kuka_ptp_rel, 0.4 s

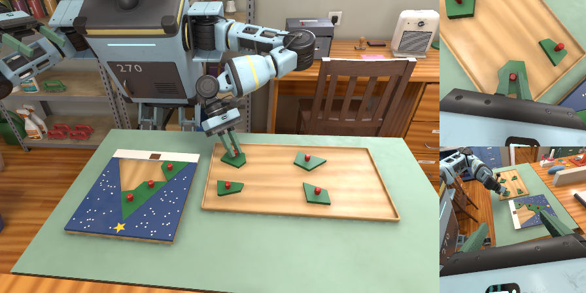R joints 93 40 -18 121 -73 87 -10, 412 -129 343, 15 85 -51, 99 -10 13, 110. L joints 116 70 -106 138 -139 95 114, 435 375 31, 46 43 -78, 69 -73 0, 15. Torso joints 398. Base. Camera 1134 441 593, -78 -13 -61, -13 99 -4

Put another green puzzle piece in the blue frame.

L: PTP_REL {A1 1.22, A2 0.43, A3 1.37, A4 0.64, A5 1.97, A6 1.07, A7 -1.02}
L: GRIP(0.0)
